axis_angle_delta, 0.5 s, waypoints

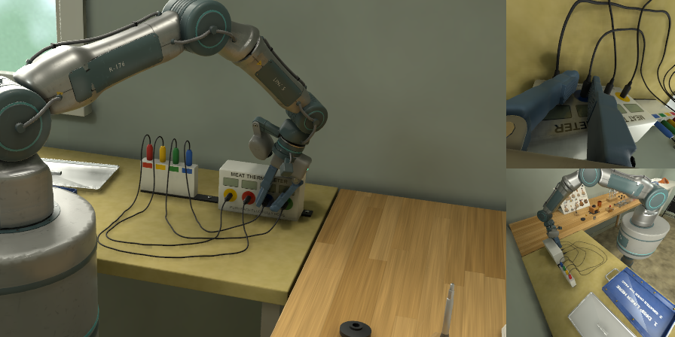R 677 -87 910, -13 34 -93, -35 86 36, 21. Base. Camera -741 -1085 1636, 76 55 -35, 60 -80 4

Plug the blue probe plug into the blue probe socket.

position: -0.3 -0.8 2.5; rotation: -0.45 0.32 -0.83 0.1; gripper: 2.1
base: 0.0 0.0 0.0
